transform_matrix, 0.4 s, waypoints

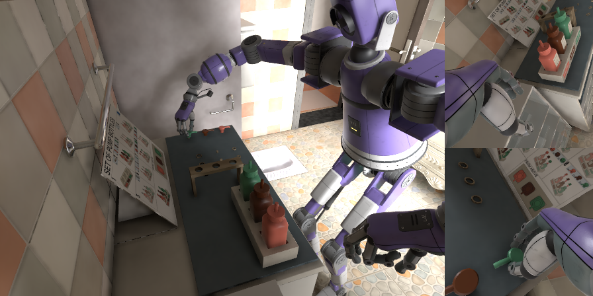R 500 -479 867, 0 0 -100, 84 54 0, 22, tips 15 26 124, 25 63 126, 6 63 125, -10 41 62. L 413 405 1067, 0 0 -100, -68 74 0, 50, tips 15 -14 124, 23 -79 125, 6 -80 125, -10 -40 66. Base. Camera 744 548 1497, -30 -76 -57, -92 40 -5
right matrix: -0.544 0.839 -0.001 0.500 0.839 0.544 -0.004 -0.479 -0.003 -0.004 -1.000 0.867; gripper: 0.022; thumb: 0.015 0.026 0.124; index: 0.025 0.063 0.126; middle: 0.006 0.063 0.125; ring: -0.010 0.041 0.062
left matrix: -0.736 -0.677 0.004 0.413 -0.677 0.736 -0.001 0.405 -0.003 -0.003 -1.000 1.067; gripper: 0.050; thumb: 0.015 -0.014 0.124; index: 0.023 -0.079 0.125; middle: 0.006 -0.080 0.125; ring: -0.010 -0.040 0.066
base: 0.000 0.000 0.000

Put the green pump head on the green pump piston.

right matrix: -0.544 0.839 0.000 0.490 0.839 0.544 -0.004 -0.397 -0.003 -0.002 -1.000 0.904; gripper: 0.006; thumb: 0.017 0.044 0.119; index: 0.022 0.052 0.123; middle: 0.006 0.055 0.122; ring: -0.010 0.041 0.058
left thumb: 0.016 -0.014 0.124; ring: -0.010 -0.041 0.066
